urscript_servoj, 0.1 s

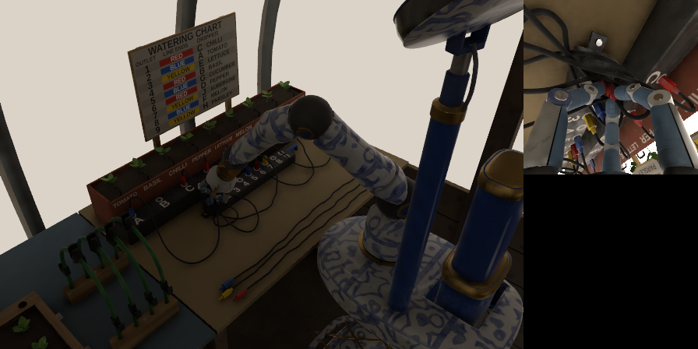R joints -53 38 -36 111 24 9 11, 592 163 65, 54 -6 -84, 83 -8 55, 11, tips 0 -17 146, 10 8 143, -8 7 141. Torso joints 490. Base. Camera -322 887 1037, 55 -57 -62, -73 -69 -1
servoj([-0.9229, 0.6699, -0.6368, 1.9312, 0.4207, 0.1601, 0.1964])
rq_move(235)
set_thumb([0.000, -0.017, 0.146])
set_index([0.010, 0.008, 0.143])
set_middle([-0.008, 0.007, 0.141])
set_torso([0.490])
set_base([0.000, 0.000, 0.0000])

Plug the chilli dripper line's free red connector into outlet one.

servoj([-0.8968, 0.6936, -0.6117, 1.9116, 0.4249, 0.1654, 0.1908])
rq_move(255)
set_index([0.003, 0.002, 0.139])
set_middle([-0.001, 0.001, 0.138])
set_torso([0.488])
set_base([0.000, 0.000, -0.0001])
